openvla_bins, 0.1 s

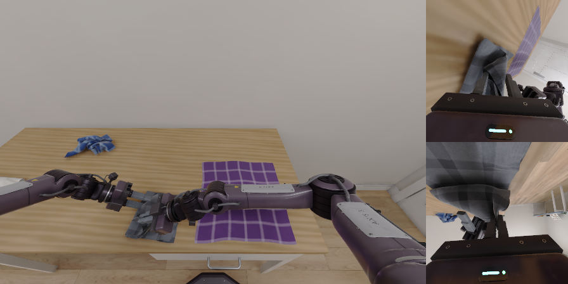R -236 260 541, -86 36 35, 1 71 -70, 4. L -261 235 619, 82 40 41, 55 -74 -38, 39. Base. Head 0 45. Camera 1479, 0 -70 -71

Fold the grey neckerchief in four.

128 128 128 128 128 128 10 128 128 128 128 128 128 83 128 128 128 128 128
